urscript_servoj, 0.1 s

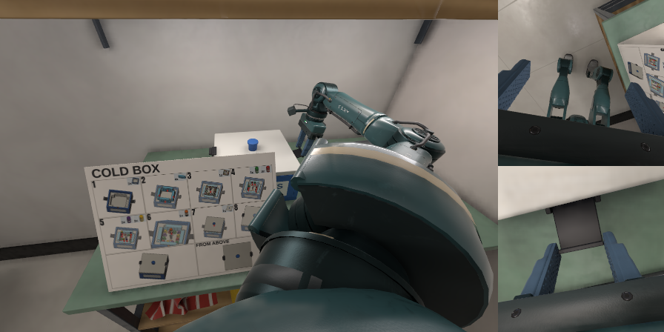R joints 114 114 -101 76 -91 95 -75, 208 -694 928, 15 11 -98, 62 -78 0, 50. L joints 113 22 -77 76 108 -115 60, 469 102 1190, 0 0 -100, 0 -100 0, 110. Torso joints 368. Base. Head -59 38. Camera 74 -75 1309, 41 -68 -61, -86 -51 0
servoj([1.9813, 1.9865, -1.7688, 1.3307, -1.5924, 1.6560, -1.3028]) # right
rq_move(139) # right
servoj([1.9804, 0.3822, -1.3515, 1.3190, 1.8763, -2.0106, 1.0486]) # left
rq_move(0) # left
set_torso([0.368])
set_base([0.000, 0.000, 0.0000])
set_head([-1.0308, 0.6596])

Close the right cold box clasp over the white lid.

servoj([1.9714, 1.9694, -1.7266, 1.3669, -1.5846, 1.6918, -1.2514]) # right
rq_move(149) # right
servoj([1.9802, 0.3839, -1.3512, 1.3206, 1.8766, -2.0104, 1.0486]) # left
set_base([0.000, 0.000, 0.0001])
